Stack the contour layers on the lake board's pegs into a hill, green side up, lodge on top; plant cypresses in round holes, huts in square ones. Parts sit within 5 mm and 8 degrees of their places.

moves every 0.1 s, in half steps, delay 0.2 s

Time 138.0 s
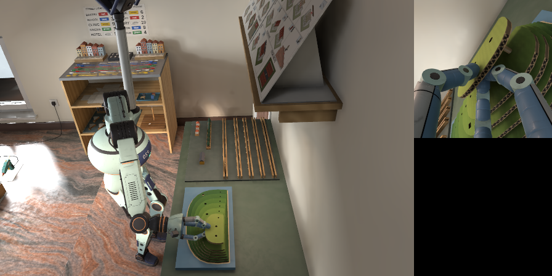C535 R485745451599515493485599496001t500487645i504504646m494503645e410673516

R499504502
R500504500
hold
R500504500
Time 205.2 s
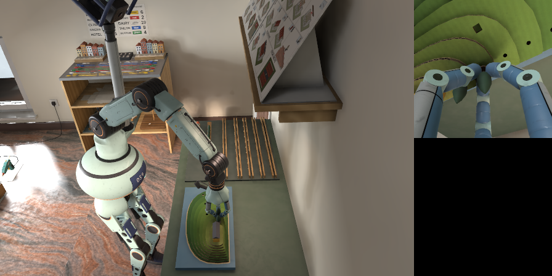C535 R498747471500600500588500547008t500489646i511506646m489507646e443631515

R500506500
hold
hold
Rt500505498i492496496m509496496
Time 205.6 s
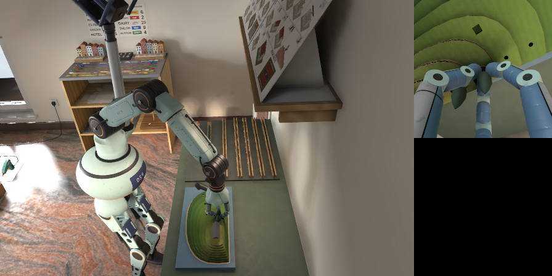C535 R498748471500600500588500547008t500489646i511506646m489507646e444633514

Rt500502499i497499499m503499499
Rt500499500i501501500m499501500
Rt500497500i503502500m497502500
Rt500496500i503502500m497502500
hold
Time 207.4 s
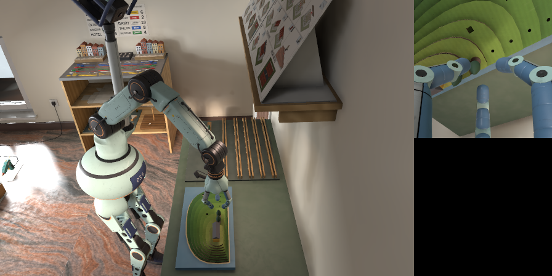C535 R498736477501600500588500547038t500473646i523513647m476514647e440625519

R497490603
R498492606m501500500
R497494603t500503499i495497498m505497498
R496494605t500503500i497499500m503498500
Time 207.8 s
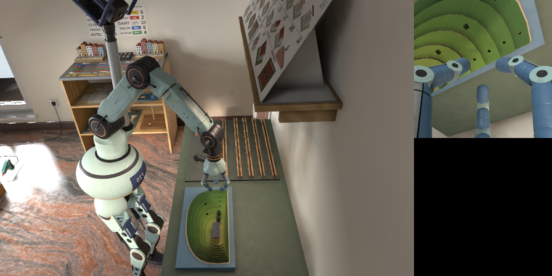C535 R498732498501600499588500547038t500473646i523513647m476514647e437616530

R496496605t500502500i496498499m503498499
R495498606i500500501m500500501
R496500605t500502499i497498499m503498499
R497502603t500499500i501500500m499501500
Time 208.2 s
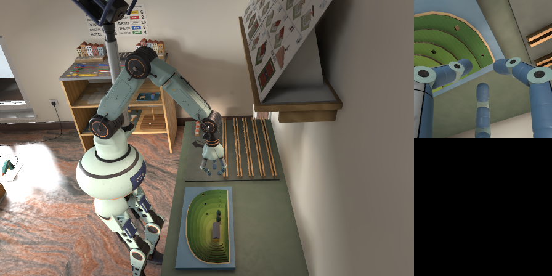C535 R497731522500600499588500547031t500476646i520512646m480512646e435611541

R497502603502502501500t500503500i496498499m504498499
R497502603t500499501i502501501m498501501
R496502602m499501501
R497502603
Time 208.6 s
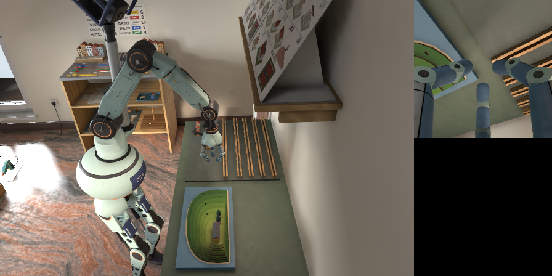C535 R496731545500600499589500546028t500477646i519511645m481511645e434608551

R497504603
R496506605
R496508605
R496508605
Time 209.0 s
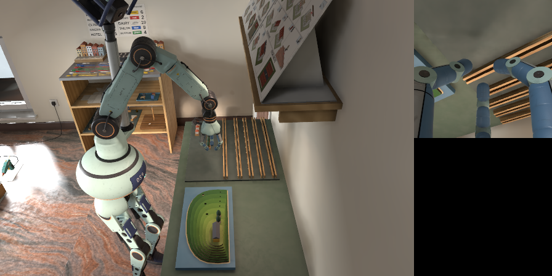C535 R496732568500600499589500546031t500476646i521512646m480512646e434608561

R498510606
R498510606
R497512603
R496512605
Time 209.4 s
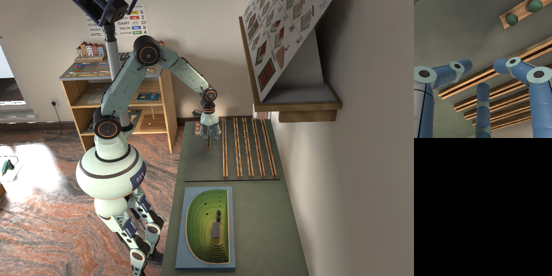C535 R495734591500600499589500546032t500476646i521512646m480512646e436610571

R496516602
R497518600
R497520603
R498524601
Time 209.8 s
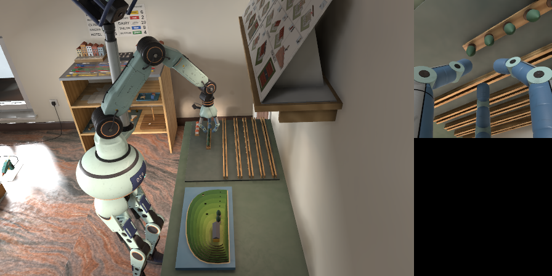C535 R494737614500600499589500546032t500476646i521512647m480512646e438615583

R498530594
R497534587
R498536571
R498534550
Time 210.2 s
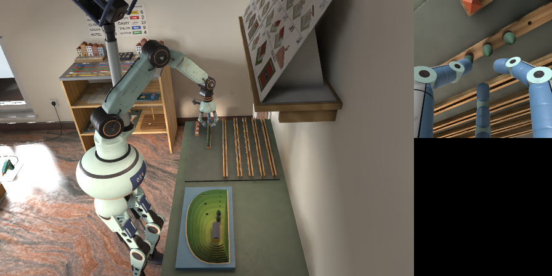C535 R494743636500600499589501546032t500476646i521512647m480512646e440623596

R499526530
R501516514
hold
R502502501
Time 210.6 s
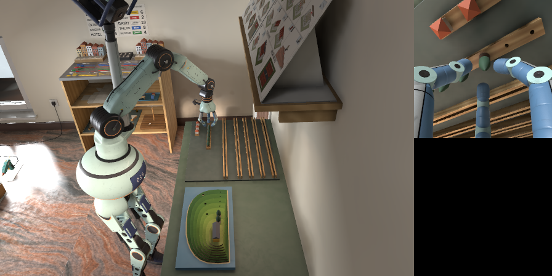C535 R494750646500600499589500546032t500476646i521512647m480512646e442630604

R500500500
hold
R500500500
R500508500
R498518499
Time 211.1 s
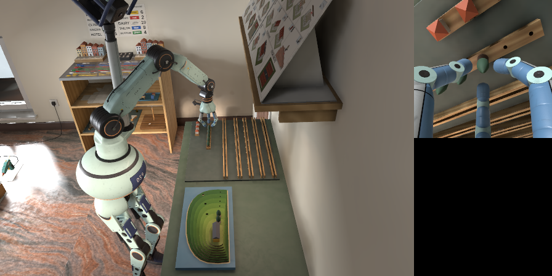C535 R494750646500600500589500546032t500476646i521512647m480512646e443631604

R498528499
R500532500
R500528500
R500520500
